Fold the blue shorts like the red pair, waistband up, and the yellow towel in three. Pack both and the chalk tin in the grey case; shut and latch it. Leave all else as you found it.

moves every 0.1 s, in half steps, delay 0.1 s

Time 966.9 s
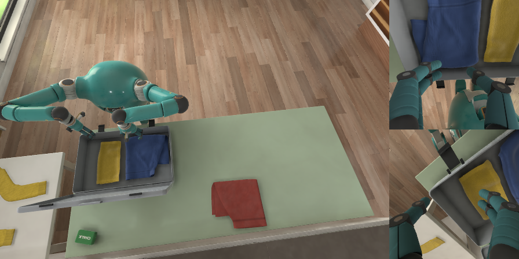C565 R332766366501600500589500454097t500443646i512556647m488557647e260715372 L411759357500600500400500500047t500533646i512468647m488468647e480713381

R412488503500528500500t500498500i500502500m500502500 L520498525500502500500
R413490505500526500500t500492500i500508500m500508500 L519498521
R412490503501526501500t500498500i500502500m500502500e446508578 L516498518
R412492503500524503500t500492500i500508500m500508500 L513498515501502501500e510498520
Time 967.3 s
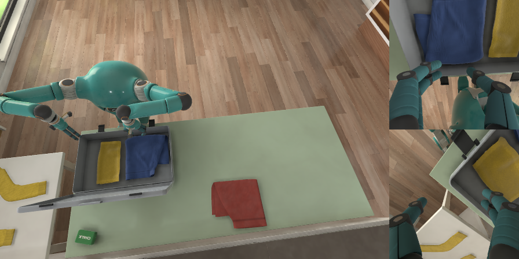C565 R313763367501600500577499437109t500436646i512563647m488563647e244717387 L416758362500600500400500501047t500533646i512468647m488468647e485714386

R412494503499524501500t500498500i500502500m500502500 L513498515
R410496505500522500500t500493500i500507500m500507500 L512500513500502500500
R411498502501522501500t500497500i500502500m500502500 L511500509
R419498502501520501500t500494500i500506500m500506500 L508500506
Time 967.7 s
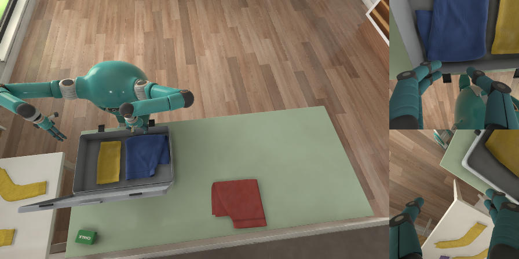C565 R293762367501600500565499424122t500430646i512569647m488569647e234721406 L418758365499600500400499503047t500533646i512468647m488468647e488714390

R428498503501518501500t500497500i500503500m500503500 L507500505
R440500502499514501500t500497500i500504500m500504500 L505500503501502499500
R456500502499510501500 L503500503
R477500502t500499500 L501500501
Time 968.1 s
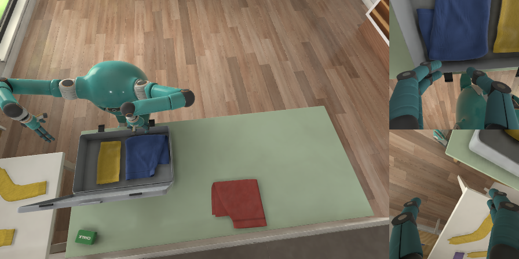C565 R279762368501600500555500416126t500426646i512574647m488574647e230724419 L420758366500600501400500503047t500533646i512468647m488468647e489715392

hold
hold
hold
B500499501
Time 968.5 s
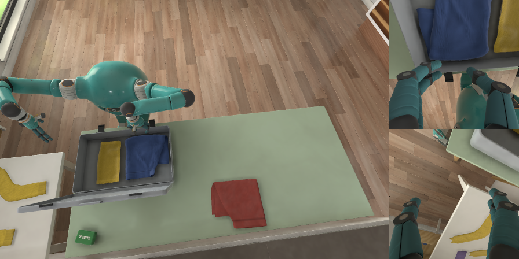C565 R277762368500600500554500416126t500425645i512574647m488575647e229725421 L420758366500600501400500504047t500533646i512468647m488468647e489715392

B499495503
B497490507
B496485511
B495481514
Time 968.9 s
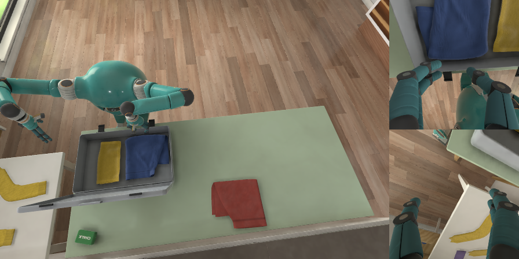C565 R276762367500600500555500417126t500425645i512574647m488575647e228725420 L418758368500600501400500502047t500533646i512468647m488468647e487715393

B494477517
B493473520
B492470523
B491467525
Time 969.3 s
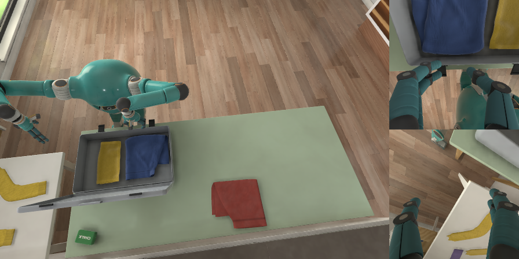C565 R270762366500600500560500420126t500425645i512574647m488575647e220725416 L412758374500600501400500497047t500533646i512468647m488468647e480715402

B491465526
B490464527
B490463527
B491463527
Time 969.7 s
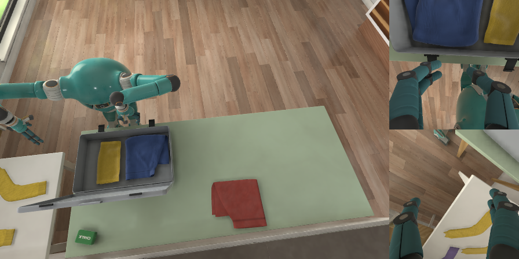C565 R262762363500600500566500425126t500425645i512574647m488575647e208725409 L403758383500600501401500488047t500533646i512468647m488468647e469715416

B491464527
B491465526
B491467525
B492470523
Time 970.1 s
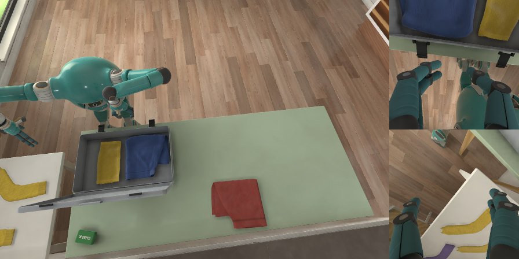C565 R254762359500600500572500431126t500425645i512574647m488575647e196725401 L393758390500600501402500480047t500533646i512468647m488468647e455715429

B493473521
B494476518
B495481514
B496485511
